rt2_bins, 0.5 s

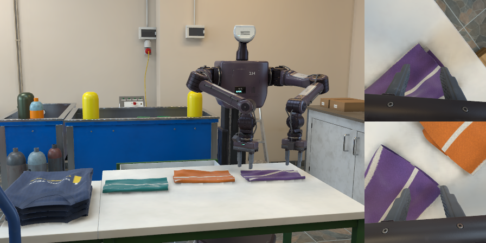R 526 -123 851, 0 0 -100, -73 -68 0, 48. L 532 119 852, 0 0 -100, 73 69 0, 48. Base. Camera 2242 -713 1349, -97 16 -16, 16 99 0

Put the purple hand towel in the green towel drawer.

0 127 127 127 129 128 201 144 128 128 128 128 128 200 143 128 128 128
